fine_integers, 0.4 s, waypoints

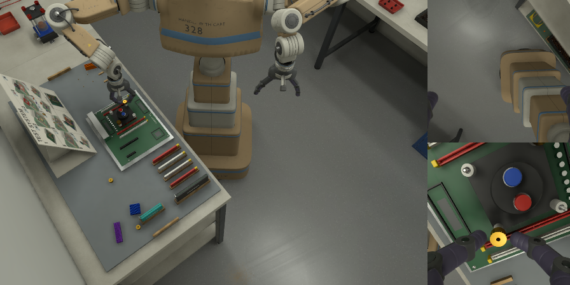R 244 -382 84, 0 0 -100, 23 -97 0, 24, tips 0 -21 146, 0 20 147. L 368 254 361, 0 0 -100, 0 -100 0, 126, tips 0 75 146, 0 -74 147. Base. Camera 1125 69 1388, -47 -3 -88, -5 100 0
24399,-38191,8434,31182,3649,1,2414,0,-2090,14627,0,1984,14666,36821,25405,36065,-31406,14,18,12610,0,7456,14602,0,-7404,14656,0,0,0

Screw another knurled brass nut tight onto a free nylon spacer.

24399,-38191,8434,29962,9407,-38,1293,0,-1490,14627,0,1484,14666,36856,25399,36044,-31412,15,9,12610,0,7456,14602,0,-7404,14656,-14,-8,-4
